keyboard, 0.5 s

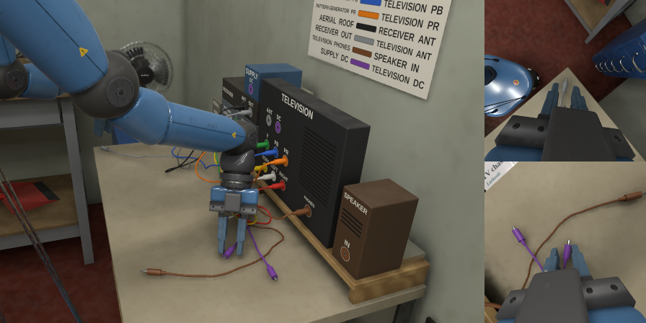R 2 512 669, -4 91 -42, -100 1 10, 27. L -402 457 1149, -30 94 16, 47 0 88, 27. Base. Camera 1308, 2 43 90, 100 -5 0

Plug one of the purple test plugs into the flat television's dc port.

R> x27
